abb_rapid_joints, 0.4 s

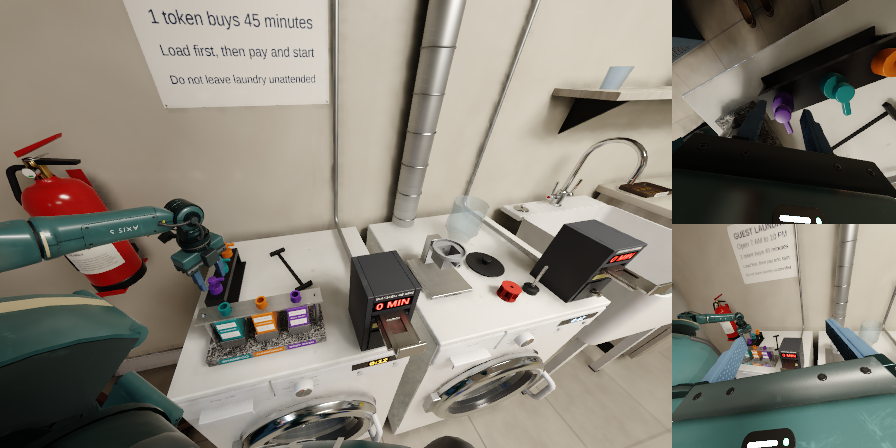R joints 12 55 62 143 -55 74 4, 250 -241 536, 59 80 -7, 81 -59 6, 110. L joints 81 91 -98 98 -93 74 97, 349 524 121, -1 1 -100, 100 -1 -1, 48. Torso joints 499. Base. Head 25 34. Camera 110 37 593, 75 35 -56, 42 -91 0
T_ROB_R: MoveAbsJ [11.5,55.2,62.4,142.6,-54.5,74.4,3.9], vmax, fine, tool0;
T_ROB_R: g_MoveTo 110.0;
T_ROB_L: MoveAbsJ [80.9,91.0,-98.0,98.2,-93.0,73.6,96.9], vmax, fine, tool0;
T_ROB_L: g_MoveTo 48.1;
Set_torso [499.1];
Set_base [0.0,0.0,0.0];
Set_head [24.9,34.4];

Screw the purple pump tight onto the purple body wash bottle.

T_ROB_L: MoveAbsJ [78.0,89.8,-99.8,97.7,-93.8,69.0,99.0], vmax, fine, tool0;
T_ROB_L: g_MoveTo 45.2;
Set_base [-0.2,-0.1,0.0];
Set_head [24.8,34.4];
